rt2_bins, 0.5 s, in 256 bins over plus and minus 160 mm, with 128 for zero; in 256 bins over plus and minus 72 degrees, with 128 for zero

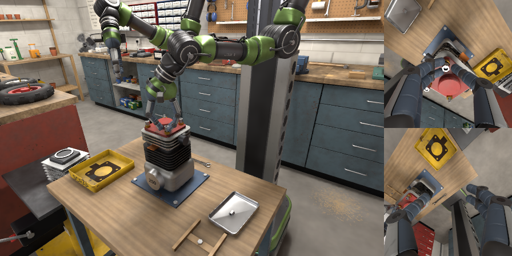R 535 -335 385, 0 0 -100, -59 -81 0, 70, tips 0 -45 145, 12 43 147, -12 43 146. L 590 -58 258, 0 0 -100, 60 -80 0, 12, tips 0 15 146, 12 -14 146, -12 -15 147. Base. Camera 1027 395 549, -70 -56 -44, -61 79 -4

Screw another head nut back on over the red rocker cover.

0 128 128 128 128 128 128 113 128 128 128 128 128 128 128 128 128 128 128 127 128 128 125 249 128 124 128 128 131 128 128 127 128 128 128 128
